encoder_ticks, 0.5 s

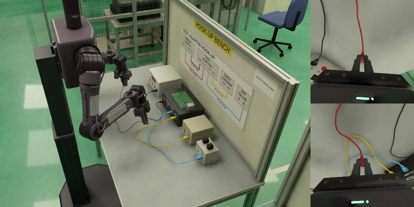R joints -14 21 -27 117 -12 -92 87, 345 -148 96, 15 -15 -98, 67 74 -1, 11. L joints -20 6 11 117 -60 -88 97, 344 269 96, 14 15 -98, -70 71 1, 11. Torso joints 923. Base. Camera -70 -1375 1237, 29 74 -61, 93 -36 0
1888,2288,1736,3382,1908,1003,3040,11,1820,2113,2173,3377,1363,1048,3152,11,923,0,0,2048

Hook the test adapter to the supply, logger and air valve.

2086,2151,1678,3184,1834,1012,2900,0,1998,2117,2182,3220,1295,1069,2953,0,923,0,0,2048
